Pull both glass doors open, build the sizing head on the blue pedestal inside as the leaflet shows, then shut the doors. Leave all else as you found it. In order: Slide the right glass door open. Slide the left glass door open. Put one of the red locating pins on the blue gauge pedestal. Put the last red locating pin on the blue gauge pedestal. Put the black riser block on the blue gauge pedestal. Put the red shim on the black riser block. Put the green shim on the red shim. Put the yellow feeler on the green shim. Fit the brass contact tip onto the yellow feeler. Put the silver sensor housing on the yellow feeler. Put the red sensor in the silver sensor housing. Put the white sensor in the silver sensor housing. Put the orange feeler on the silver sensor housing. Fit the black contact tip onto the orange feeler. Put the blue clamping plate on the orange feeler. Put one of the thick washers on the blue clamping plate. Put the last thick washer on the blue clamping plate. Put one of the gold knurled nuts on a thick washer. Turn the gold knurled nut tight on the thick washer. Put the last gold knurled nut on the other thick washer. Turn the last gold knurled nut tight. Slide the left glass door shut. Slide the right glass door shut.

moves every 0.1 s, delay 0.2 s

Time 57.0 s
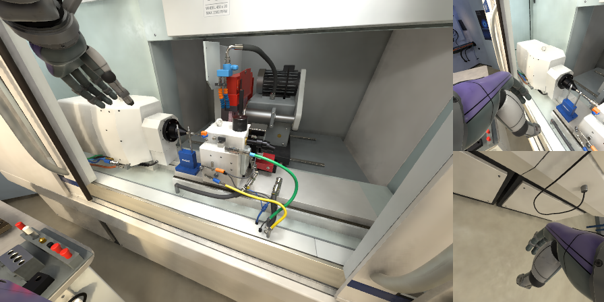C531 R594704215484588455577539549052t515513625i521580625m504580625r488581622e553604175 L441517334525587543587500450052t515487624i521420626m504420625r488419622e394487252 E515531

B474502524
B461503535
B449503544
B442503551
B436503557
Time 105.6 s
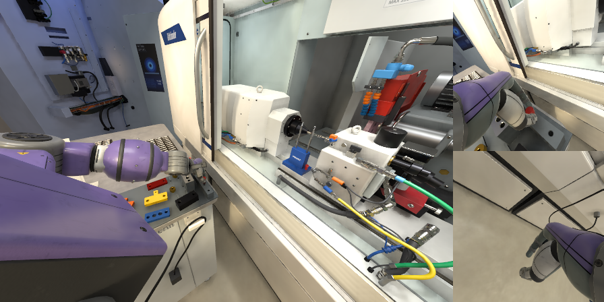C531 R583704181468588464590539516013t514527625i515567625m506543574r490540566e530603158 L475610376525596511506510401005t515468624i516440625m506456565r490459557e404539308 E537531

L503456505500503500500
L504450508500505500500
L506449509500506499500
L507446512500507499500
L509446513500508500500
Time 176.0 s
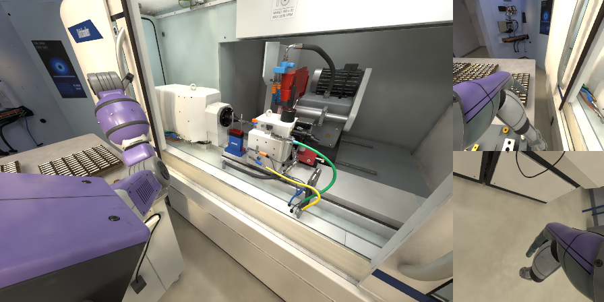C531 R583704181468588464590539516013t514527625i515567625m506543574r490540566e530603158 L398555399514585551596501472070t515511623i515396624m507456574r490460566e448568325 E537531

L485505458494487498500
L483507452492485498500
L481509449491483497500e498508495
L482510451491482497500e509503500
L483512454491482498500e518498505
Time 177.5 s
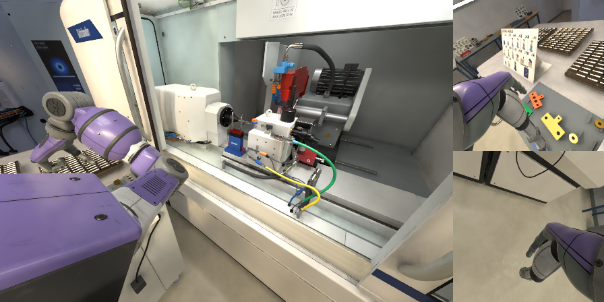C531 R583704181468588464591539516013t514527625i515567625m506543574r490540566e530604158 L376577339496599517584494554068t515510623i515397625m507456574r490460566e458570325 E537531

L485539461493487498500
L485540462493488498500
L485540463494489499500
L487538465495490499500
L489535469496491499500
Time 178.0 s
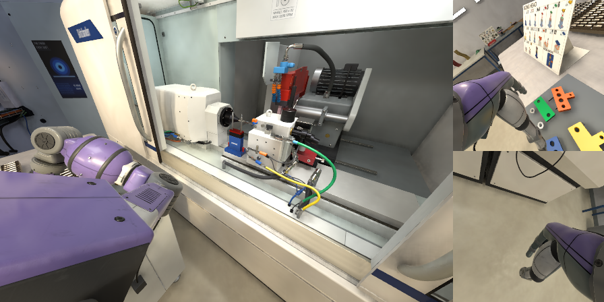C531 R583704181468588464590539516013t514527625i515567625m506543574r490540566e530603158 L369597319497600504569499572068t515510623i515397625m507456574r490460566e455580320 E537531

L490529475496492499500
L492523481497493499500
L496512489498496500500
L499504496
hold
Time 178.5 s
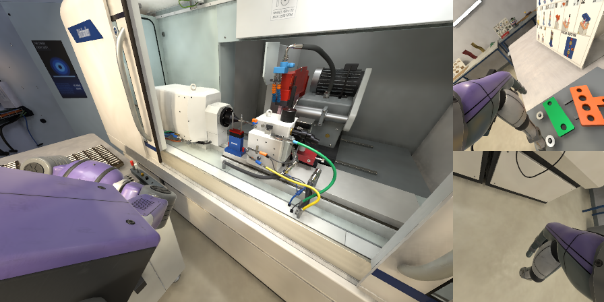C531 R583704181468588464590539516013t514527625i515567625m506543574r490540566e530603158 L364610307499600498560502580068t515510623i515397625m507456574r490460566e452585316 E537531

hold
hold
L495512505
L490524509
L488530510
L489528509
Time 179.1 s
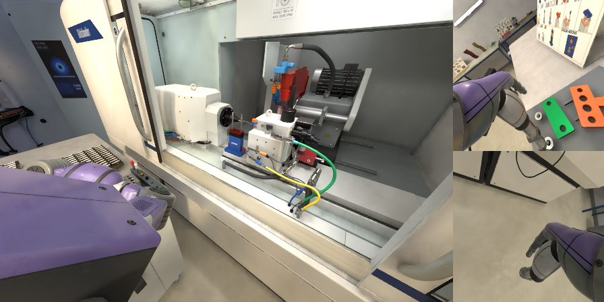C531 R583704181468588464590539516013t514527625i515567625m506543574r490540566e530603158 L362615308498600498560503580068t515510623i515397625m507456574r490460566e450585315 E537531

L492523506
L496519503
L498516501
L500515501
L500509500
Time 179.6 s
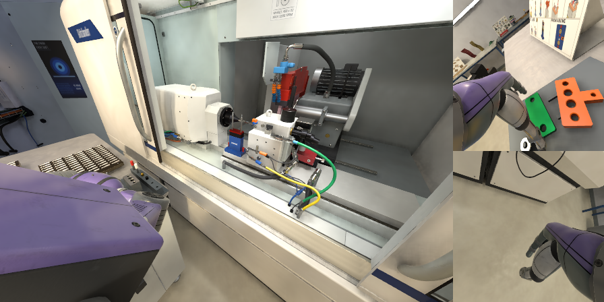C531 R583704181468588464590539516013t514527625i515567625m506543574r490540566e530603158 L359627311498600498560503580068t515510623i515397625m507456574r490460566e447587312 E537531

L500504500
hold
Lt500499501
Lt500495501i500503501
Lt500493501i500505500
hold
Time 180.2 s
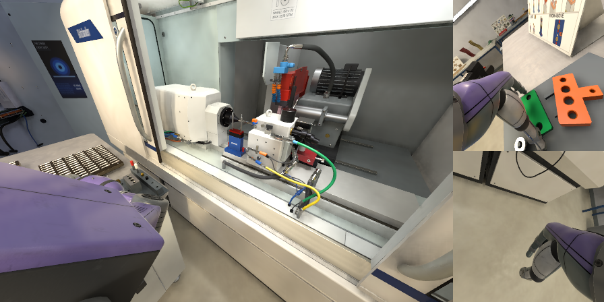C531 R583704181468588464590539516013t514527625i515567625m506543574r490540566e530603158 L358629311498600499559502580068t515511623i515398625m507456574r490460566e447588312 E537531

Li500505500
Li500505500
Lt500494503i500507502
Lt500491503i500509502m500500498r500500498
Lt500488502i500510501m500500497r500500497
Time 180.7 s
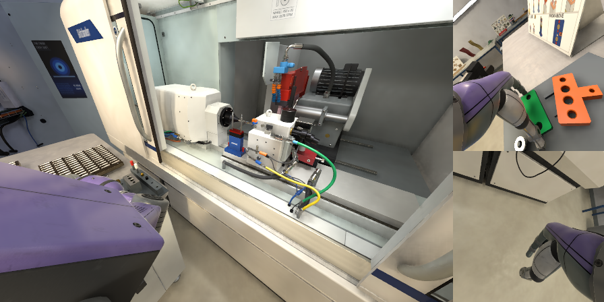C531 R583704181468588464590539516013t514527625i515567625m506543574r490540566e530604158 L358629311498600499560502580064t515509624i515405625m507456574r490460566e447588312 E537531

Lt500487503i500511501m500500497
Lt500486503i500511501m500500497r500500497
Lt501485503i501512501m500500497r500500497
Lt501483503i501513501m500500497
L501502500t501482503i501514501m500500497r500499497
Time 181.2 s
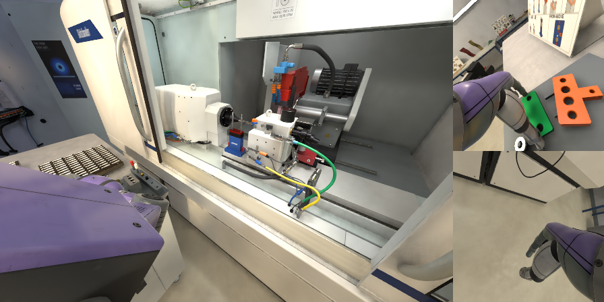C531 R583704181468588464590539516013t514527625i515567625m506543574r490540566e530603158 L358628311498600499559502580062t515508624i515407626m507456569r490460561e447588312 E537531

L501500500t500481503i500516501m500500497
L500497500t500480503i500517501m500500497r500499498
L500491500
L500476500i501518501m500499498r500499498
L501462501499501500500
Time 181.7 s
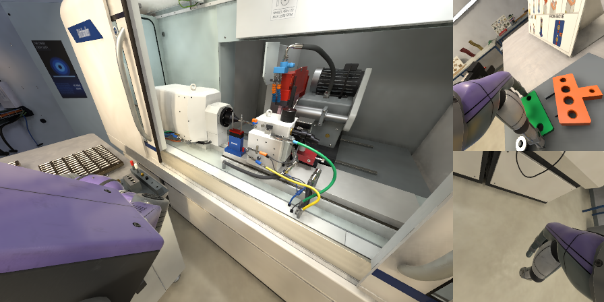C531 R583704181468588464590539516013t514527625i515567625m506543574r490540566e530603158 L359627311499600498560502580060t515506625i515407626m507456565r490459558e448587312 E537531

L503452506499503500500
L507450513500505499500
L513455524500508499500
L518460532500512500500
L521464537500513500500
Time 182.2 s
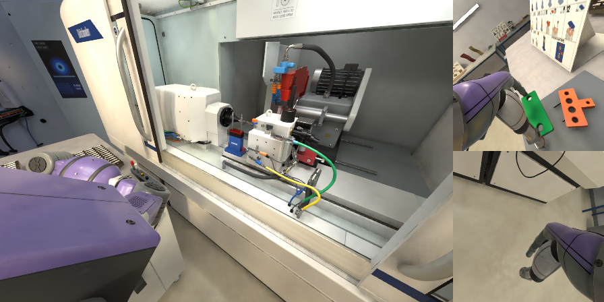C531 R583704181468588464591539516013t514527625i515567625m506543574r490540566e530603158 L362605316499600498565502576060t515506625i515407626m507455563r490458556e448580318 E537531

L522464538500514500500
L522465540500514499500
L522465540500514500500
L522467540500513500500
L523470541500514500500
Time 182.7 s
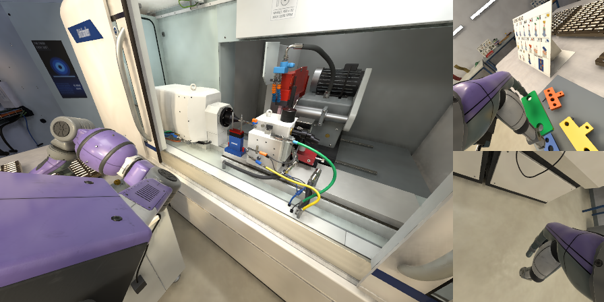C531 R583704181468588464590539516013t514527625i515567625m506543574r490540566e530603158 L373586336498600498582503558060t515506625i515407626m507455563r490458556e455573324 E537531

L523472543500516499500
L524474543500517499500
L524477544500518500500
L524480544501519500500
L524484544501519500500
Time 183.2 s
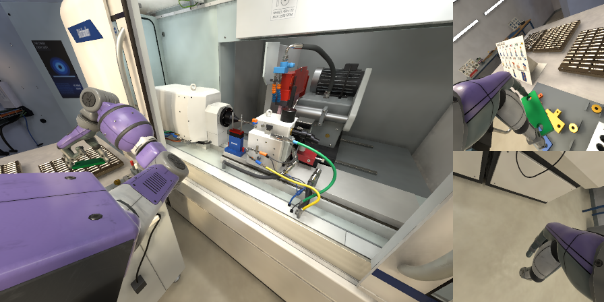C531 R583704181468588464590539516013t514527625i515567625m506543574r490540566e530603158 L385572358498600497595503532060t515506625i515407626m507455563r490458556e461564328 E537531

L526485547501519500500
L526487547501519500500
L527488549501519500500
L527491549500518500500
L526492549500516500500
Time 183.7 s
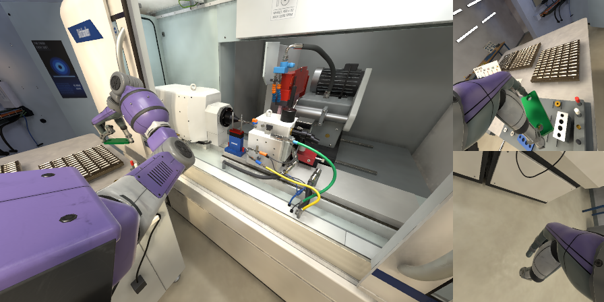C531 R583704181468588464590539516013t514527625i515567625m506543574r490540566e530603158 L398565382497600499600503499060t515506625i515407626m507455563r490458556e465555331 E537531

L524494545501514499500
L522495541502513499500
L519496534502511500500
L514497527501509500500
L508499516
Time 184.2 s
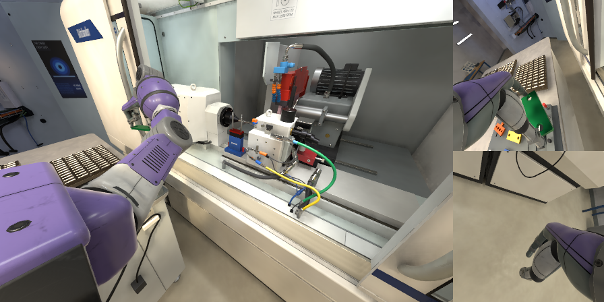C531 R583704181468588464590539516013t514527625i515567625m506543574r490540566e530603158 L410561404497600499597503475060t515506625i515407626m507455563r490458556e463542333 E537531

hold
Lt500482502m500500499r500499499
hold
B501500499
B507501494
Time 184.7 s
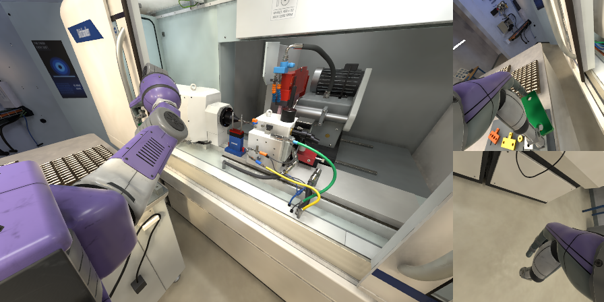C531 R583704181468588464590539516013t514527625i515567625m506543574r490540566e530603158 L412561408497600500596503471060t514506625i515406626m507455563r490457556e461538333 E537531

L500500500500501500500 B519503484
B533505471
B545506460
B556507451
B562508446
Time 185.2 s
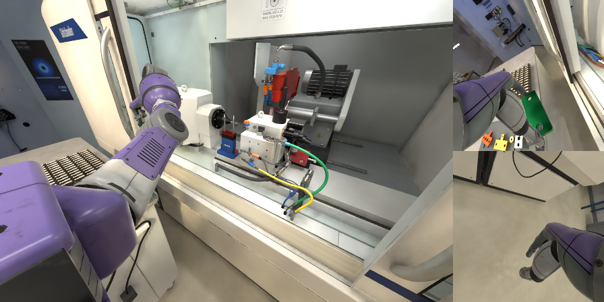C531 R583704181468588465591539516013t514527625i515567625m506543574r490540566e531604159 L412561408497600500595503470060t514506624i515406626m507455563r490457556e462539334 E537531

L501499500 B566508443
B564508444
B559507447
B552506453
B543505462
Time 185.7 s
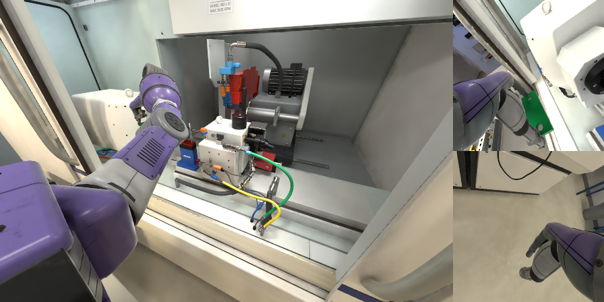C532 R583703180468588464590539516013t514527625i515567625m506543574r490540566e530603157 L412561408497600500595503470060t514506624i515406626m507455563r490457556e461539332 E537531

B532505472
B518503483
hold
hold
hold
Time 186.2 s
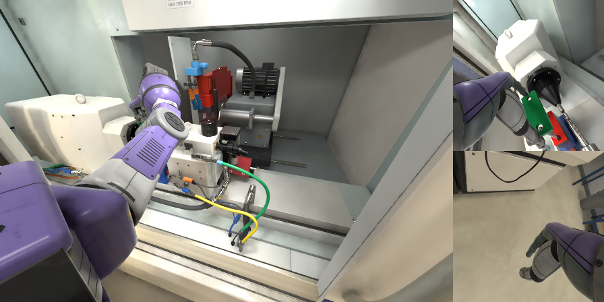C532 R583703180468588464590540516013t514527625i515567625m506543574r490540566e530603157 L412561408497600499595503470060t514506624i515406626m507455563r490457555e461539332 E537531

hold
hold
hold
hold
hold
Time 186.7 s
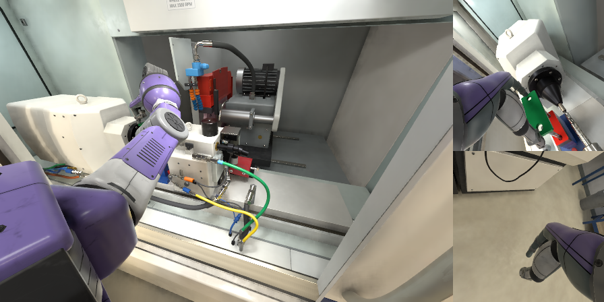C531 R583704181468588464590539516013t514527625i515567625m506543574r490540566e530603158 L412561408497600500595503470060t514506624i515406626m507455563r490457555e461539333 E537531

hold
hold
L500501500
L498503499
L498504499t501483503i501519501
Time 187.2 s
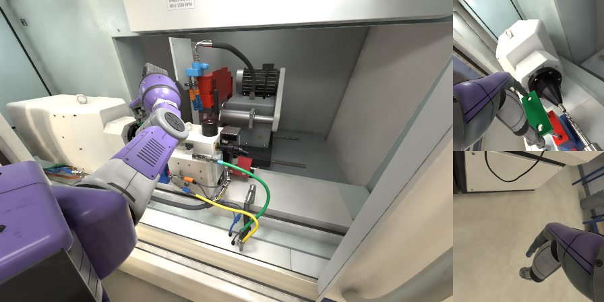C531 R583704181468588464590539516013t514527625i515567625m506543574r490540566e530603158 L412561408497600500595503470060t514506624i515406626m507455563r490457555e461539333 E537531

L497505499
L497505499501500499500
L497505499
L498505499
L498505499
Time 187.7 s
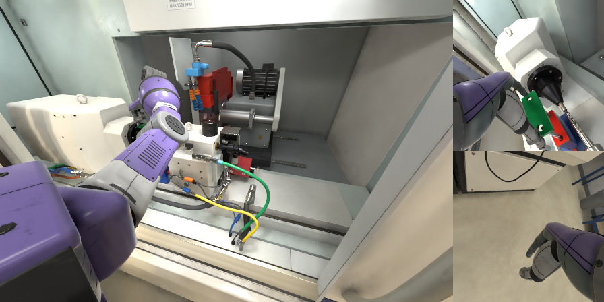C531 R583704181468588464590539516013t514527625i515567625m506543574r490540566e530603158 L410564407498600501595502470061t515507625i515407626m507455563r490457555e461541333 E537531

L498505499
L498505500
L499506500
L499506500
L500506500
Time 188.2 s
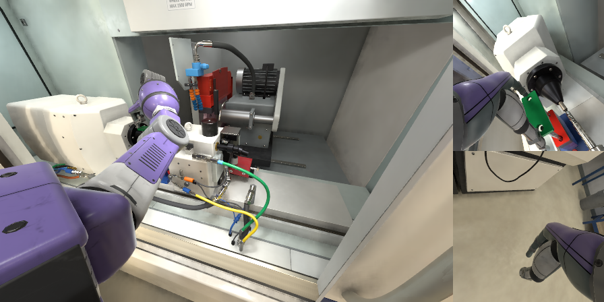C531 R583704181468588464590539516013t514527625i515567625m506543574r490540566e530603158 L410567407498600501595502470061t515507625i515407626m507455563r490457555e461543333 E537531

L500505500
L500505499
hold
hold
hold
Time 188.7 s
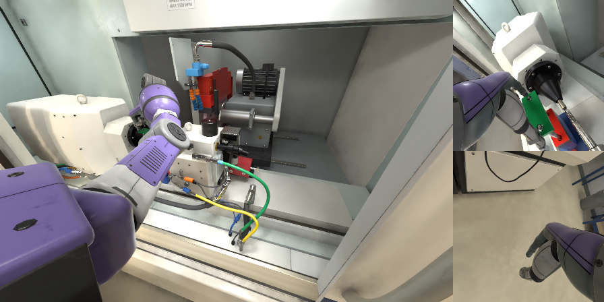C531 R583704181468588464590539516013t514527625i515567625m506543574r490540566e530603158 L409569407498600501595502470061t515507625i515407626m507455563r490457555e462546333 E537531

L500511500501500500500
L500521500503500499500
L500518499509500497500
L500507498514500495500
L500501497517500495500
L500501496518500495500
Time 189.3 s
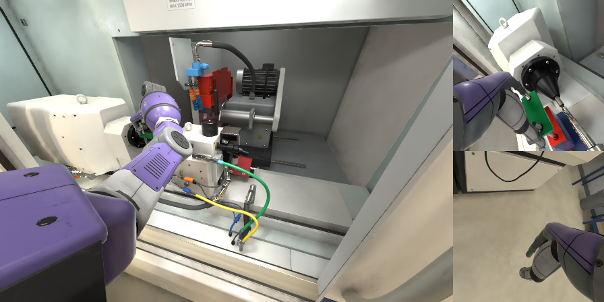C531 R583704181468588464590539516013t514527625i515567625m506543574r490540566e530603158 L409575407501600509595502470061t515507625i515407626m507455563r490457555e466554331 E537531

L500501496518500495500
L499501497517500495500
L499502497517500495500
L500502497517500495500
L500502497517500494500
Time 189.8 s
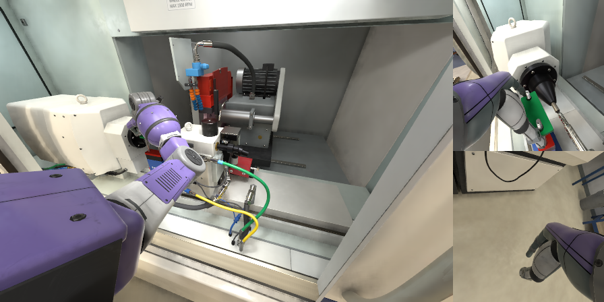C531 R583704181468588464590539516013t514527625i515567625m506543574r490540566e530603158 L409575407510591540596503471060t514506625i515407626m507455563r490457555e473564327 E537531

L500502497517500494500
L500502497515500496500
L500502498511499497500
L500501500501500500500
L501500502491500503500
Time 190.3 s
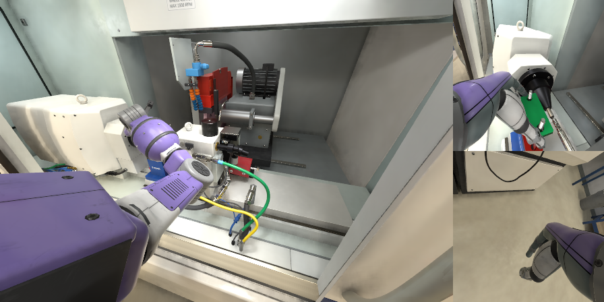C531 R583704181468588464590539516013t514527625i515567625m506543574r490540566e530603158 L409575406517575564596503472060t515506625i515406626m507455563r490457555e478571323 E537531

L501500502487500504500
L501501502488500504500
L501501501493500502500
hold
Lt500484502
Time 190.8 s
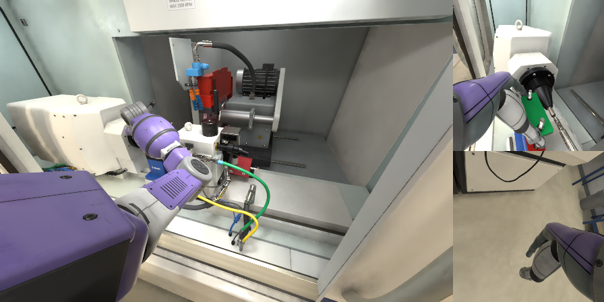C531 R583704181468588464590539516013t514527625i515567625m506543574r490540566e530604158 L409576406513584553596503471060t515506625i515406626m507455563r490457555e475567326 E537531

hold
L500503500
L500512500
L501524500
L501533501
L501535501
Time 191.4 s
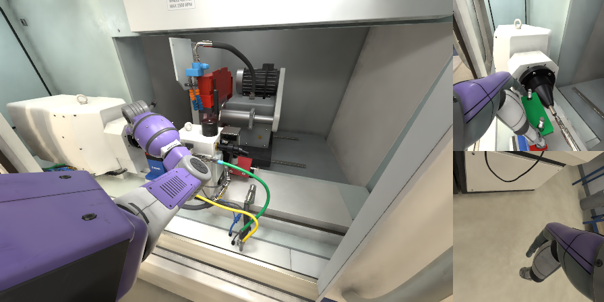C531 R583704181468588464590539516013t514527625i515567625m506543574r490540566e530604158 L409579406513584552596503472060t516506625i516406626m507455563r490457555e475570325 E537531

L501531500
L500525500
L500518500
L501513500
hold
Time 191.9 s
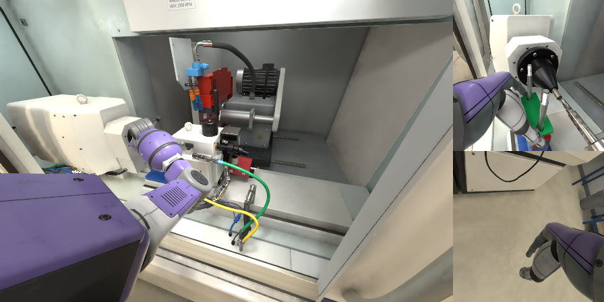C531 R583704181468588464590539516013t514527625i515567625m506543574r490540566e530603158 L409594406513584552596503472060t515506625i515407626m507455563r490457555e475576321 E537531

L501503500
hold
Lt498484502
Lt499488502i501515501
Lt499496501i500505501
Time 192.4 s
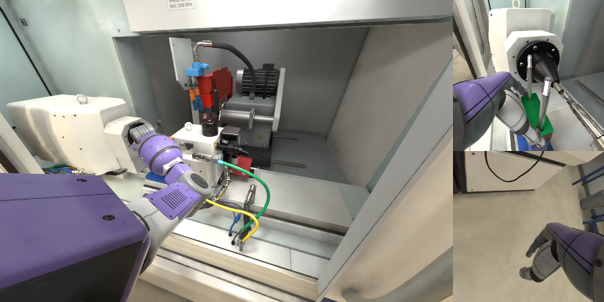C531 R583704181468588464590539516013t514527625i515567625m506543574r490540566e530603158 L409596406513584552596502472060t516506625i515406626m507455563r490457555e475577320 E537531

Lt500501500i500499500
Lt500501500i500499500
Lt500502499i500499500
Lt500502499i500498500
Lt500503499i500497500
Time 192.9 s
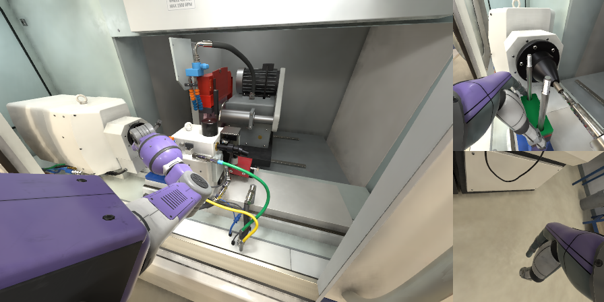C531 R583704181468588464590539516013t514527625i515567625m506543574r490540566e530603158 L409596406513584552596502472063t515508624i515404626m507455563r490457555e475577320 E537531

hold
Lt500501500i500496499m500501504r500502504
Lm500501506r500501505
Li500497499m500500506r500501505
Li500497499m500500506r500501506
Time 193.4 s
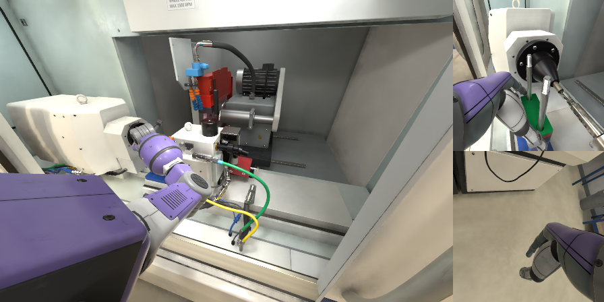C531 R583704181468588464590539516013t514527625i515567625m506543574r490540566e530603158 L409596406513584552596503472068t515511623i515399625m507456565r490458558e475577320 E537531

Lm499500506r500501505
Lr500501504
hold
Lm500500501
hold
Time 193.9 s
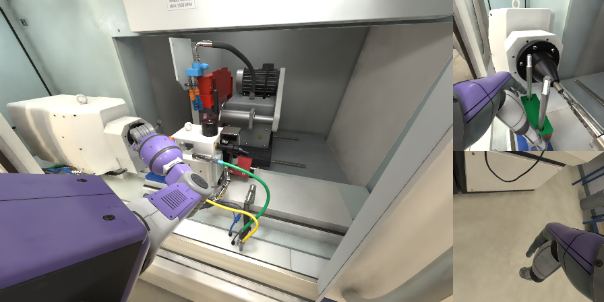C531 R583704181468588464590539516013t514527625i515567625m506543574r490540566e530603158 L409596406513584552596503472068t515511624i515398625m506456574r490460566e475577320 E537531

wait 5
L499498499
L497488494
L495475487e505491504
L494463480
L494456477
L494451479
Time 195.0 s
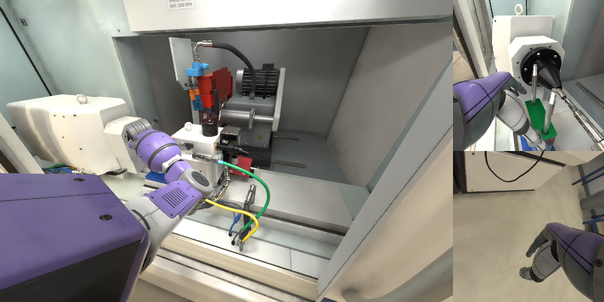C531 R583704181468588464591539516013t514527625i515567625m506543574r490540566e530604158 L408587402513584552596503472068t515511624i515398625m506456574r490460566e477574322 E537531

L495448484
L496450489499500500500
L497456493
L498463495
L499472497
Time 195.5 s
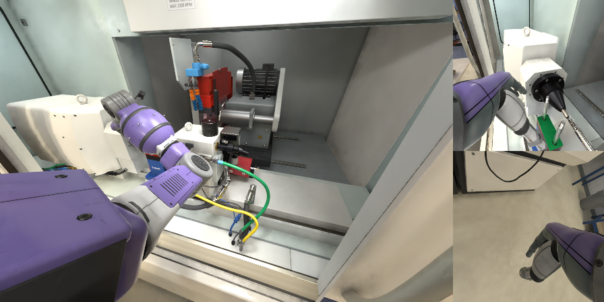C531 R583704181468588464590539516013t514527625i515567625m506543574r490540566e530604158 L405562394513585552596503472068t515511624i515398625m506456574r490460566e476563327 E537531

L499484499
hold
L500500500
hold
B499500501
B496497509
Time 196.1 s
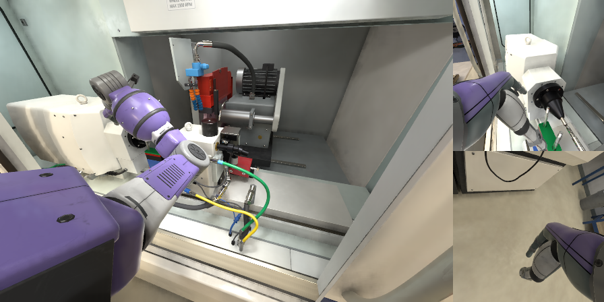C531 R583704181468588464590539516013t514527625i515567625m506543574r490540566e530604158 L405555393513585552596503472068t515511624i515398625m506456574r490460566e474559329 E537531

B489493525
B482487543
B476483558
B472480566
B470478571
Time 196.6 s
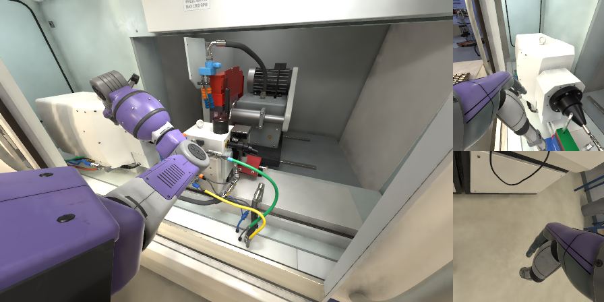C531 R583704181468588464590539516013t514527625i515567625m506543574r490540566e530604158 L405555393513585551596503472068t515511624i515398625m506456574r490460566e474559329 E537531

B471479569
B475482561
B481486546
B488491531
hold
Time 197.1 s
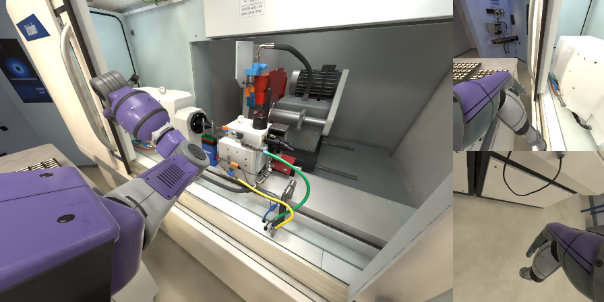C531 R583704181468588465591539516013t514527625i515567625m506543574r490540566e531604159 L405554393513584552596502471068t515511624i515398625m506456574r490460566e474559330 E537531

hold
hold
hold
hold
hold
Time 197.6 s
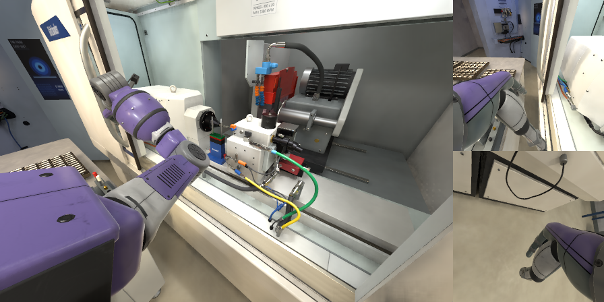C532 R583704181468588464590539516013t514527625i515567625m506543574r490540566e530603158 L405555393513585551596503472068t515511624i515398625m506456574r490460566e474559329 E537531

hold
hold
L492502487500496500500t500499501i500499500
L482504473499491500500
L474507461499487500500
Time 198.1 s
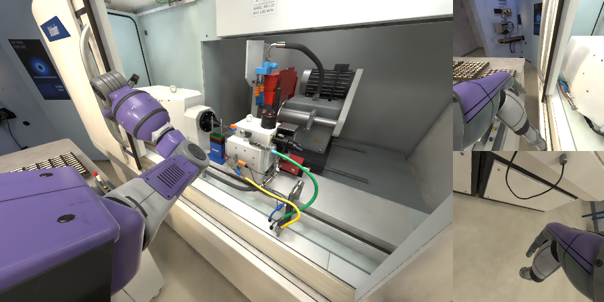C531 R583704181468588464590539516013t514527625i515567625m506543574r490540566e530603158 L404555391512585552596503473068t515511624i515398625m506456574r490460566e474559329 E537531

L470509455499484500500
L468512453499482499500
L468514455498482499500
L467517455498481499500
L469519458498481500500
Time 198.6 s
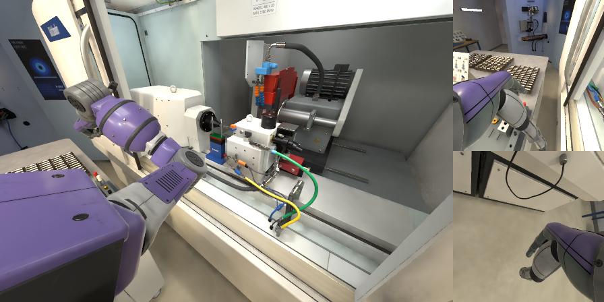C531 R583704181468588464590539516013t514527625i515567625m506543574r490540566e530604158 L389560369498585552600501501067t515509624i515397625m506456574r490460566e471565327 E537531

L472522462498480500500
L475524467498480500500
L477527469498481500500
L478531468498481500500
L479535467499484500500
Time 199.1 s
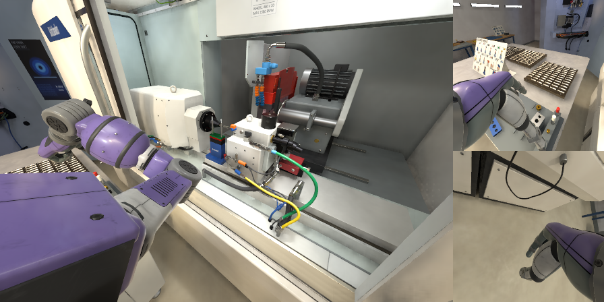C531 R583704181468588464590539516013t514527625i515567625m506543574r490540566e530604158 L374572350482587546594501535067t515509624i515397625m506456574r490460566e468571325 E537531

L478539465499486500500
L479541465499488500500e493521487
L481542466499489500500e493521486
L482543466499489500500
L482543466499490500500
